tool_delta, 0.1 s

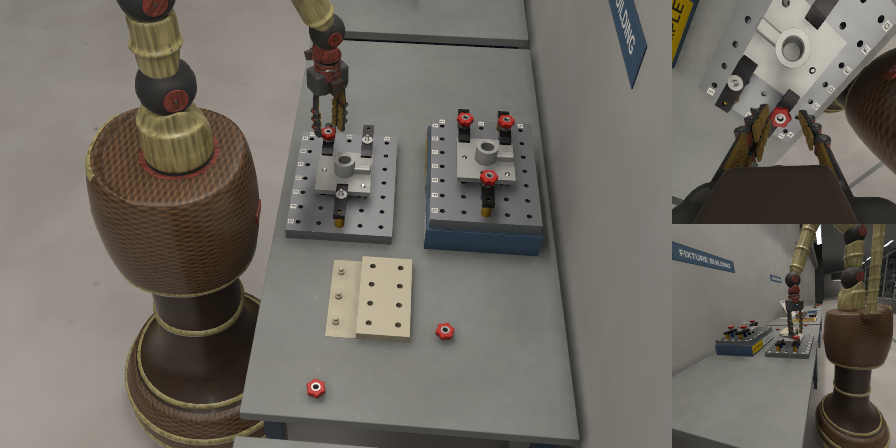R -24 1291 1496, 0 100 0, -83 0 -56, 48. Base. Camera 1427, 0 74 67, 100 0 0

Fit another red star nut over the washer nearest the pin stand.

R538527494500500500503 B500500500
